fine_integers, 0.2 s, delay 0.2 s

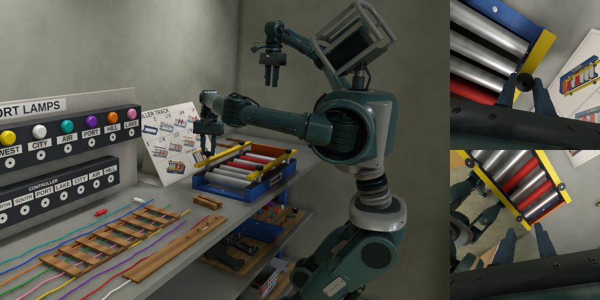R 371 -219 1207, 0 -1 -100, 83 -56 0, 32. L 550 -18 946, -1 0 -100, 99 13 0, 28. Base. Camera -40 1332 1365, 35 -90 -27, -93 -37 4
37057,-21914,120682,27736,14674,-69,3215,54967,-1784,94648,-20681,-23559,7,2750,0,0,0

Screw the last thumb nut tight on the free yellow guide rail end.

37052,-21913,120701,27721,14674,-94,3215,55216,-1873,94500,-20701,-23555,32,1601,-2,-20,-2
